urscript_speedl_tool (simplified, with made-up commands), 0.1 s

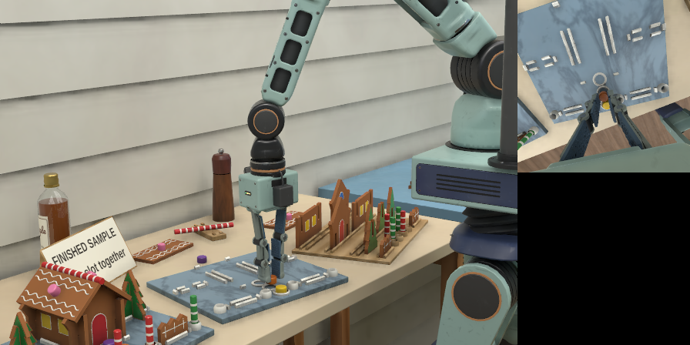R 9 497 1420, 1 100 0, 78 0 63, 19. Base. Camera 549, -1 22 98, 100 3 0

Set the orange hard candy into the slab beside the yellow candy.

speedl(in_tool([0.007, 0.001, 0.028, -0.02, 0.09, -0.03]), a=5)
rq_move(225)
set_base([0.000, 0.000, 0.00])
